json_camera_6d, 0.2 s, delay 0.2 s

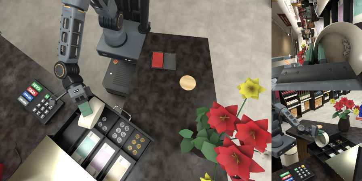R -191 87 575, 44 90 -3, -25 16 96, 11. Camera 781, -4 -31 -95
{"arm": {"position": [-0.191, 0.087, 0.575], "rotation": [-0.862, 0.413, -0.294, -0.250, 0.159, 0.955], "gripper": 0.011}}

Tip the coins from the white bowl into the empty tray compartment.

{"arm": {"position": [-0.208, 0.079, 0.582], "rotation": [-0.858, 0.468, -0.213, -0.111, 0.236, 0.965], "gripper": 0.000}}
